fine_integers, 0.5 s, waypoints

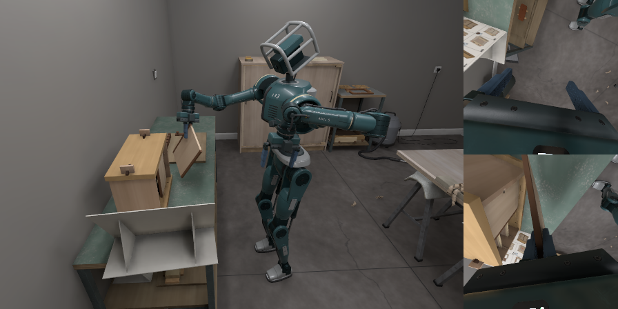R 561 -14 280, 13 39 -91, -89 -36 -28, 10. L 248 429 331, 15 0 -99, -99 0 -15, 110. Base. Camera 613 1202 840, -20 -85 -49, -97 23 0
56096,-1388,27965,-22998,14681,1472,989,24845,42854,33133,-21378,21475,-1659,11000,0,0,0

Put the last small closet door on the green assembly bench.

59727,8468,23245,-17619,17337,6106,0,24826,42863,33133,-21378,21475,-1663,11000,21,-22,-4
